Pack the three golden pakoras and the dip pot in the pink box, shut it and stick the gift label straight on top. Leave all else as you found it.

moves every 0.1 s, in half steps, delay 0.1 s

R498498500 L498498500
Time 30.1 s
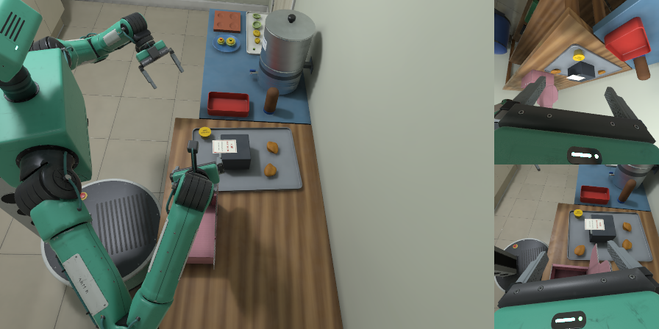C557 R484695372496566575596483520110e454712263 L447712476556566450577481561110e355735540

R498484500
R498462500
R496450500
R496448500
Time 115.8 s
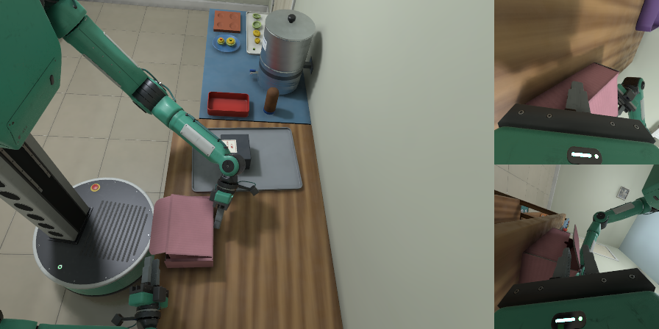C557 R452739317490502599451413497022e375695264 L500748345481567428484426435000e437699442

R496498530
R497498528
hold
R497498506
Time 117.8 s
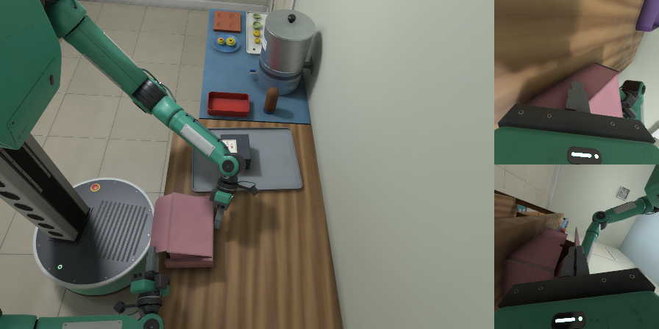C557 R452736324490502599451413497002e374695264 L500748345481567428484426435000e437699442

R526456503501500494500
R532456504499500492500
R534460504501500492500
R536462504501500492500
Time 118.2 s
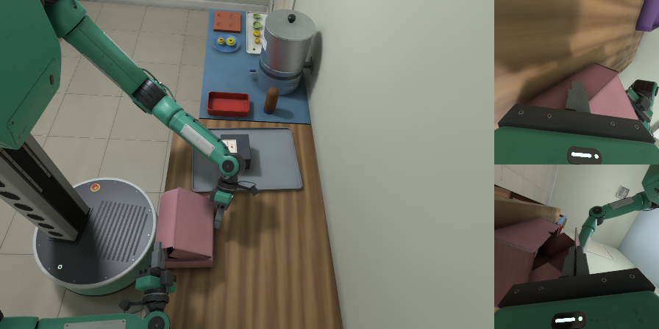C557 R458727324490503599449414497002e377693263 L500748345481567428484426435000e437699442

R538468505501500490500
R540470505501500490500
R540476505503500490500
R534482504503502490500
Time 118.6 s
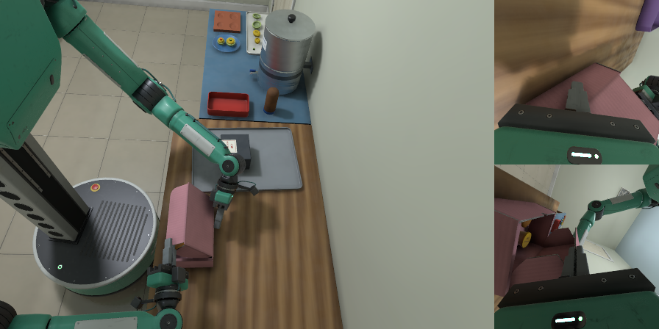C557 R467720325489503599444417497002e384693264 L500748345481567428484426435000e437699442

R522488505
R506492503501502494500
hold
hold
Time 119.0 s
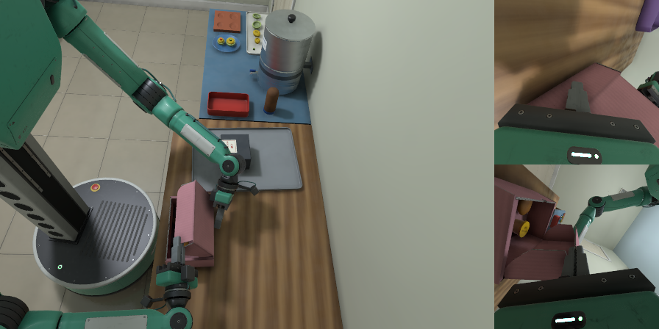C557 R472718325489503599441419496002e388693266 L500748345482567428484426435000e437699442

R490500503502502502500
R478504501501502506500e487496490
R470508500501502510500e481496488
R466510500499500512500
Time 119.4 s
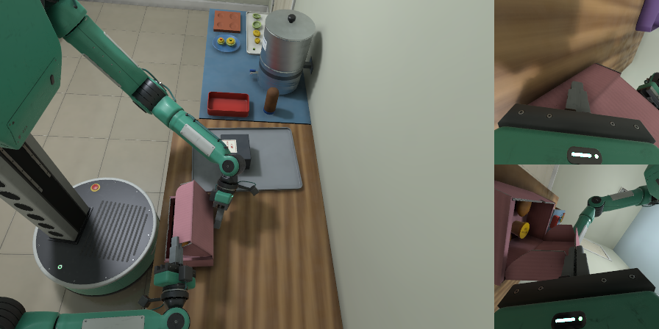C557 R470718325490502599443418496002e386692265 L500748345481567428484426435000e437699442

R464516500498498516500
R466518500498498516500
R470522500496498518500
R472524501496498516500
